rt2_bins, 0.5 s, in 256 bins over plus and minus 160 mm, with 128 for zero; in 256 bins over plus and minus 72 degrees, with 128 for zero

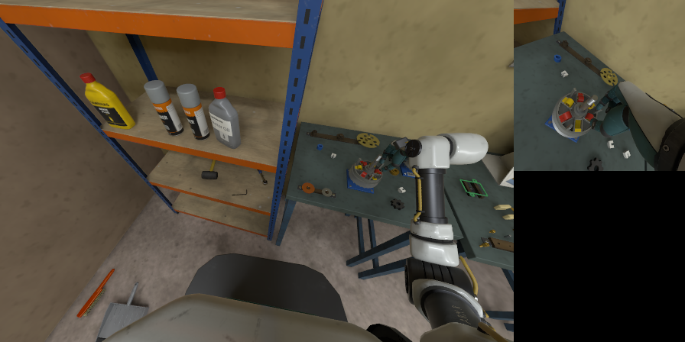R 544 -384 122, 2 8 -100, 100 -5 1, 10, tips 15 29 124, 15 65 126, 6 43 73, -10 40 65, -22 39 59. Base. Head 9 51. Camera 81 7 604, 60 10 -79, 15 -99 -1

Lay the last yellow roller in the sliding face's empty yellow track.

0 132 63 140 141 121 95 209 128 128 128 128 128 128 128 128 128 128 128 128 128 128 128 128 128 128 128 128
